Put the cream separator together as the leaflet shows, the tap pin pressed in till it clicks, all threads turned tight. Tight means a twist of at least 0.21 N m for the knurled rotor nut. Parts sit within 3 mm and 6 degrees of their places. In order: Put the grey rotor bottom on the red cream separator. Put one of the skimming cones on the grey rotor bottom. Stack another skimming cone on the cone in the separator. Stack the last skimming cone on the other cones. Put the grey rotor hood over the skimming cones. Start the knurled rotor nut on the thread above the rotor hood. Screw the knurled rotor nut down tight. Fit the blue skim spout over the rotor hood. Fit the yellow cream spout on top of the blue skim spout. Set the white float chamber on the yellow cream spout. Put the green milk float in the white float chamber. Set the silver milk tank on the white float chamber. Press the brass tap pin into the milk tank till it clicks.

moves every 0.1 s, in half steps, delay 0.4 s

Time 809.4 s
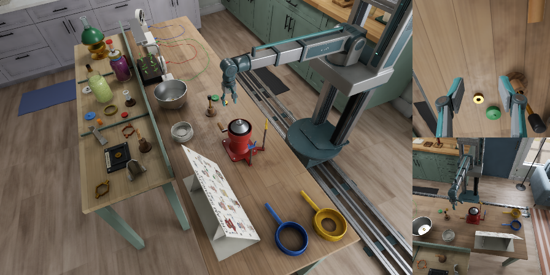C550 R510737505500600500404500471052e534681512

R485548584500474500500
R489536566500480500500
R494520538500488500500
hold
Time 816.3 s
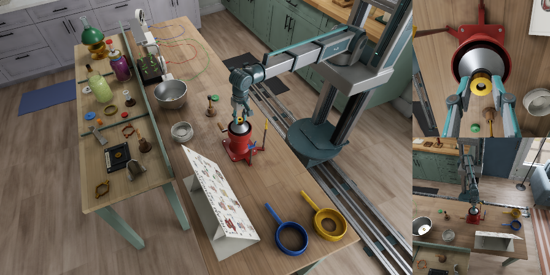C550 R520712447500600500405500470031e540660462

R500500500500636500500
R500500500500636500500
R500500500500636500500
R500500500500636500500
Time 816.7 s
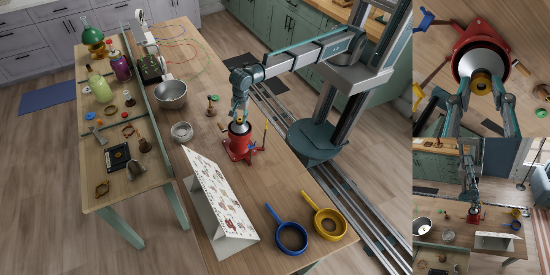C550 R520713447500600500414500550031e540660462

R500500500500636500500
R500500500500638500500
R500500500500638500500
R500500500500636500500
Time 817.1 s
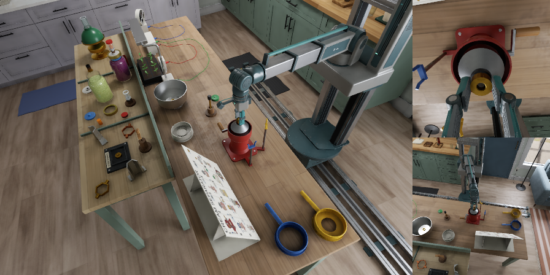C550 R520713447500600500478500598031e540660462

R500500500500636500500
R500500500500636500500
R500500500500636500500
R500500500500636500500
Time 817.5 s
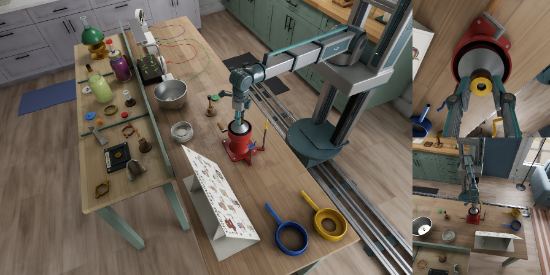C550 R520713447500600500558500582031e540660462

R500500500500636500500
R500500500500630500510
R500500500500592500509
hold
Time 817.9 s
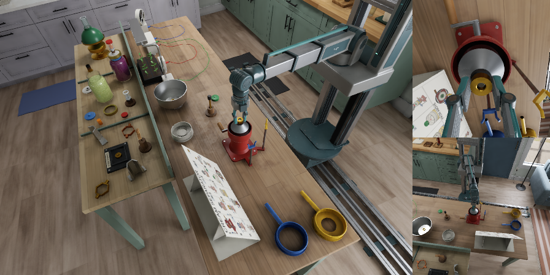C550 R520713447500600500599500513031e540660462

hold
hold
R500500500500500500500
R500500500500492500500
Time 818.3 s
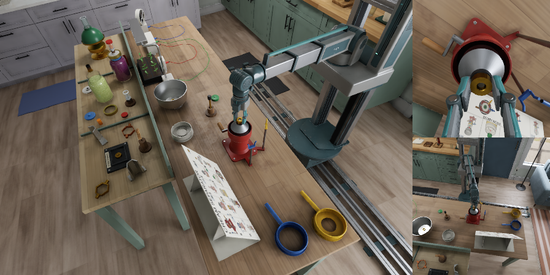C550 R520713447500600500581500442032e540660462

R500500500500454500500
R500500500500410500500
R500500500500380500500
R500500500500368500500
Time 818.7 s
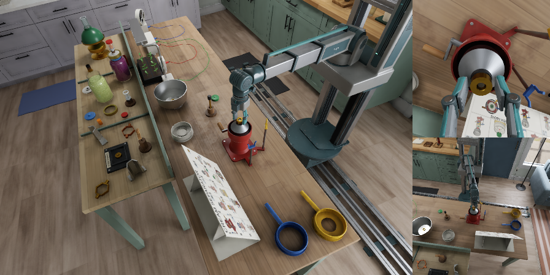C550 R520713447500600500578500437040e540660462

R500500500500364500500
R500500500500364500500
R500500500500364500500
R500500500500364500500
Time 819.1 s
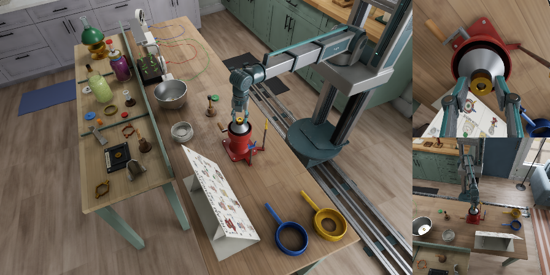C550 R520713447500600500599500484040e540660462

R500500500500364500500
R500500500500364500500
R500500500500364500500
R500500500500362500500
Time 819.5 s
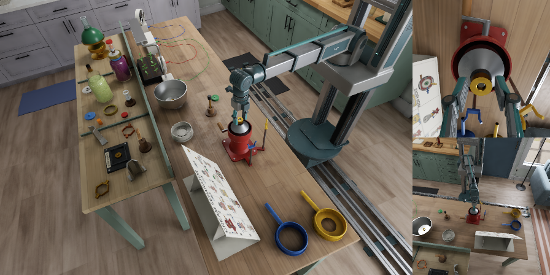C550 R520713447500600500584500554040e540660462

R500500500500362500500
R500500500500364500500
R500500500500364500500
R500500500500364500500
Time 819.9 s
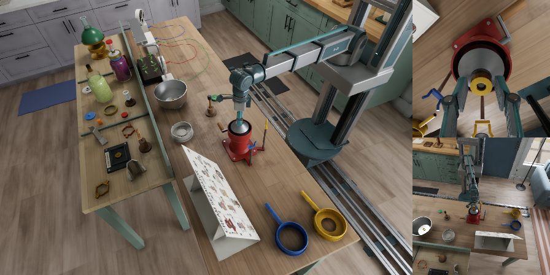C550 R520713447500600500507500600040e540660462

R500500500500364500500
R500500500500364500500
R500500500500364500500
R500500500500364500500
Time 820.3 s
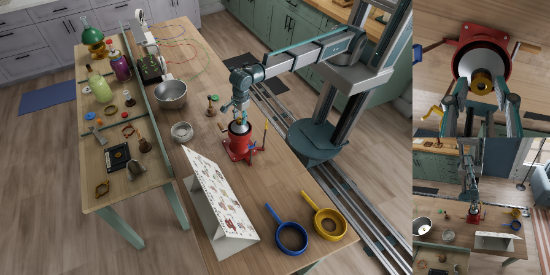C550 R520713447500600499431501572040e540660462

R500500500500364500500
R500500500499364502500
R500500500499364502500
R500500500500364500500
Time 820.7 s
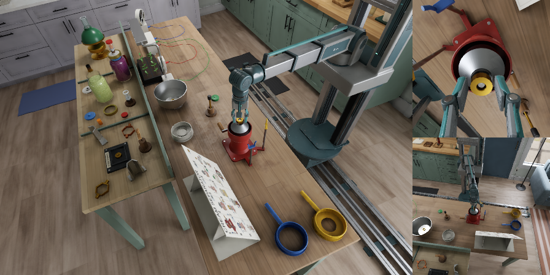C550 R520713447501600500400501498040e540660462

R500500500500364500500
R500500500500364500500
R500500500500362500500
R500500500500370500500
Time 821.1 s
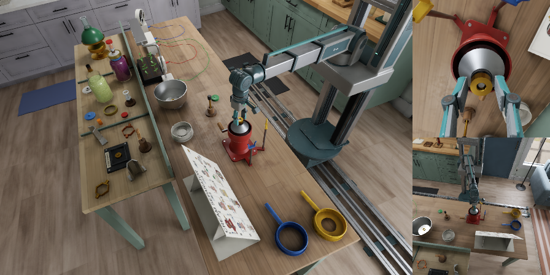C550 R520713447500600500433500425040e540660462

R500500500500410500500
R500500500500454500500
hold
R500500500500498500460
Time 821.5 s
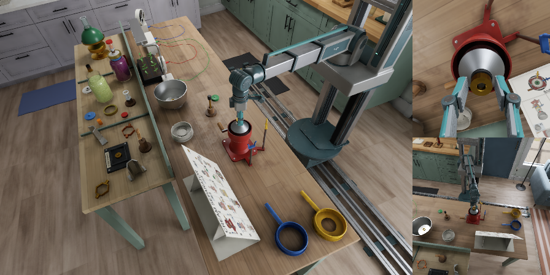C550 R520713447500600500510500401040e540660462

hold
hold
hold
hold
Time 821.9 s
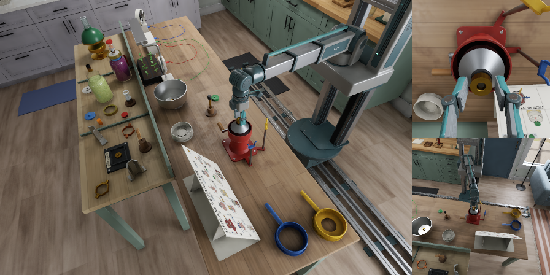C550 R520713447500600500539500408040e540660462

hold
hold
hold
R500500500500546500500
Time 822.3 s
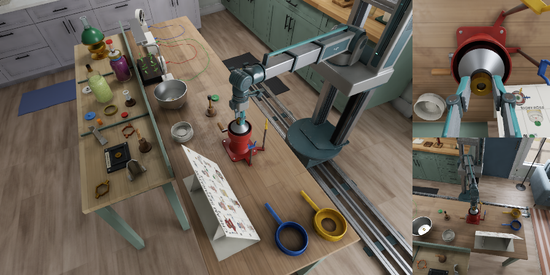C550 R520713447500600500539500408031e540660462

R500500500500592500500
R500500500500624500500
R500500500500634500500
R500500500500636500500
R500500500500636500500
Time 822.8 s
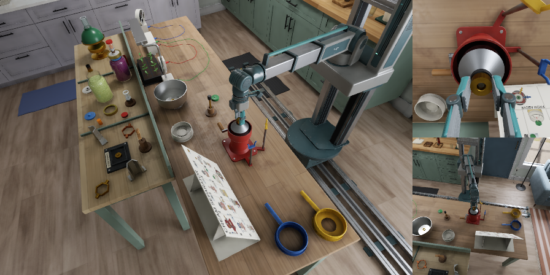C550 R520713447500600500538500407031e540660462

R500500500500636500500
R500500500502636501500
R500500500502636501500
R500500500502636501500
